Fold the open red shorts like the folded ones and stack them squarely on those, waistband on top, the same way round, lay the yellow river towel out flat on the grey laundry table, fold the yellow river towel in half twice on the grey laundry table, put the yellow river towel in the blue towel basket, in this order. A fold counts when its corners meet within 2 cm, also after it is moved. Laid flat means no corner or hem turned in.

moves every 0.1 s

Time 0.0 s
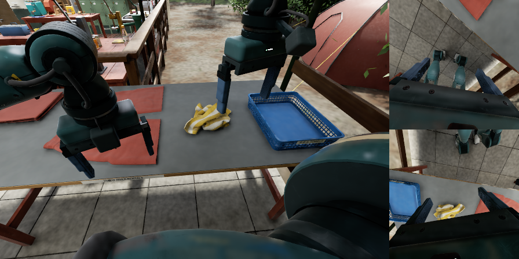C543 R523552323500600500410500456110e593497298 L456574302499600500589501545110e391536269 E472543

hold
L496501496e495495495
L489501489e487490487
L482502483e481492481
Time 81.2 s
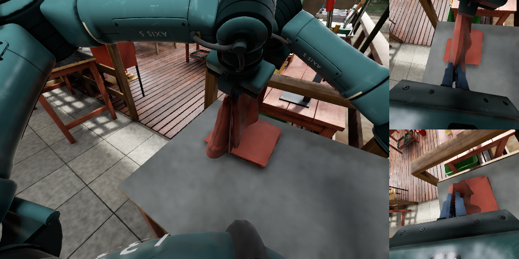C543 R550551380525572565578525443007e579543291 L521552340520577560578525442008e437514323 E515542

R503500506502500501500 L503499506
R505500510502500503500 L505499510502500503500
R506499514503500504500 L506500514502500504500
R507500518504500505500 L507500517503500505500
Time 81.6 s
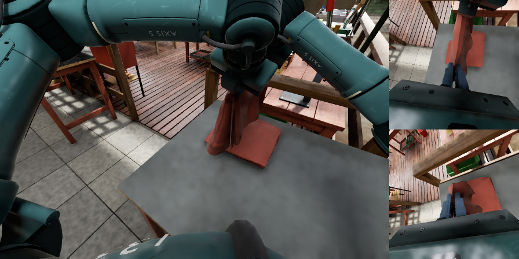C542 R551551383523571566577528443007e579543291 L522552343518577562577528443008e439514323 E515542

R507500521504500505500 L508499520504500505500
R508500524505500506500 L509499523505500506500
R509500526506500507500 L509500526506500507500
R509501527506500508500 L508500527506500508500
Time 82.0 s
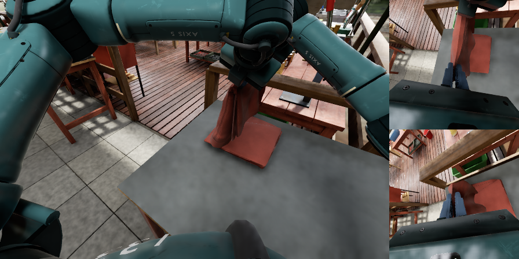C542 R555551393516568571574539445007e577543292 L526552353511573567574539445007e446513323 E515542

R507501527507500508500 L508500527506500509500
R506500526507500509500 L507500526507500509500
R506500525507500509500 L506501524508500509500
R505501522508500509500 L505501522507500510500
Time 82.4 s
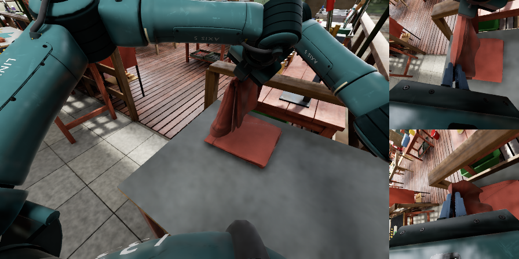C543 R558552405508563577568553450007e572542293 L529552365501567574568553450007e454513322 E515542

R503502519508500510500 L503502519507500510500
R502503515507500510500 L502502515507500510500
R500502512507500509500 L500502512508500509500
R497504511507500509500 L497504510507500509500
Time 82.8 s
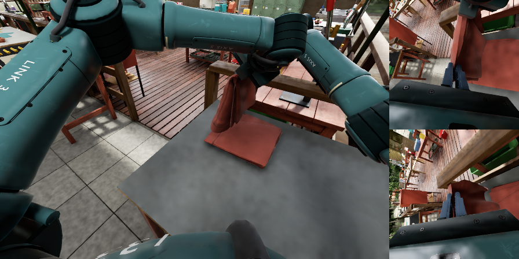C543 R559552412500555584560567456007e570544294 L530553371492559580560567456007e460514320 E515542

R494507510507500509500 L494507509507500509500
R491510509507500508500 L491510509506500509500
R490510508506500508500 L490511508505500508500
R488510506505500507500 L489510506505500507500
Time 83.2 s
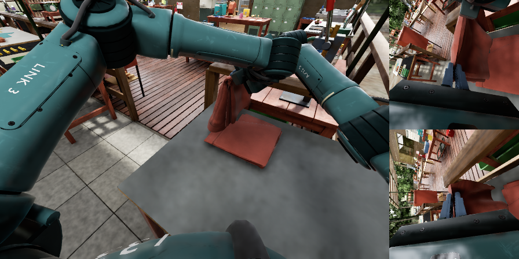C543 R556556416493546588551578463007e568548294 L527557376486550585550578463007e462515320 E515542

R488509505505500506500 L489509504505500506500
R489509504504500505500 L490508503504500505500
R492507503503500504500 L492507503503500504500
R494505502502500503500 L493505502502500503500
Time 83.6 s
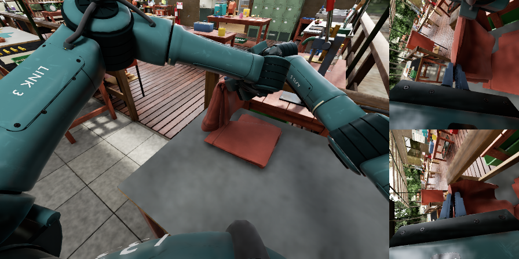C543 R552560418490541591545583467007e567552294 L523561377482544588544583467007e461516321 E515542

R496503501502500503500 L495503501502500502500
hold
R500500500
hold
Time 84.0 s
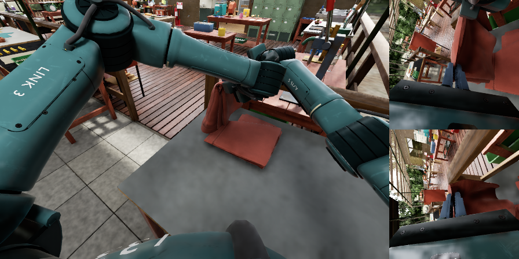C543 R551561418489539591542585469007e567553294 L522562378482542589543585469007e461516321 E515542

hold
hold
L500499500500500501500
hold
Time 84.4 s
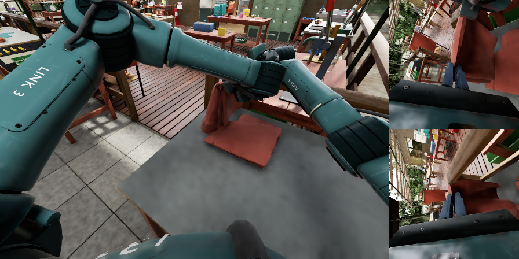C543 R551561418489539591542585469007e566553294 L522562378482542589543585468007e461516321 E515542

hold
hold
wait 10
R500501500 L500501499
R500505500 L500505499
